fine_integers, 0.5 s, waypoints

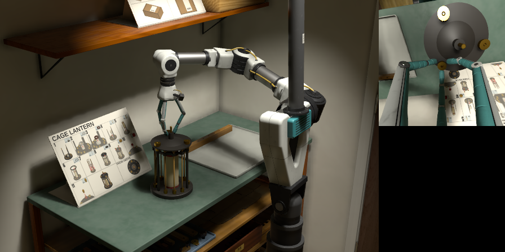R 543 39 236, 0 0 -100, 64 77 0, 30, tips 0 -21 199, 18 11 199, -19 11 200. Base. Camera -777 1592 1108, 57 -73 -38, -79 -61 0
54331,3887,23587,-10725,-29502,-2,2997,0,-2144,19933,1832,1064,19939,-1875,1060,19972,0,0,0

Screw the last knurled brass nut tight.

54331,3849,23580,-18997,-24996,18,631,0,-1392,19933,1154,677,19825,-1100,638,19797,1,-21,1
